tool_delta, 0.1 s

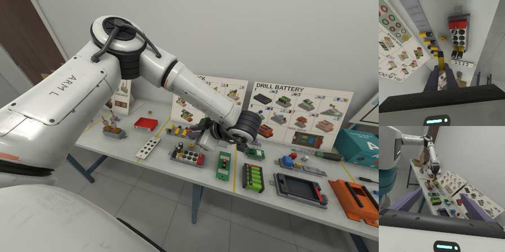R 426 176 -34, -58 21 79, 74 -26 62, 128. L 8 353 385, -47 63 62, -44 44 -78, 20. Base. Head 27 40. Camera 515, 0 64 77, 100 0 0

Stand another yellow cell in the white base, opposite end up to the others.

R500500500 L490508499491490532480 E499500
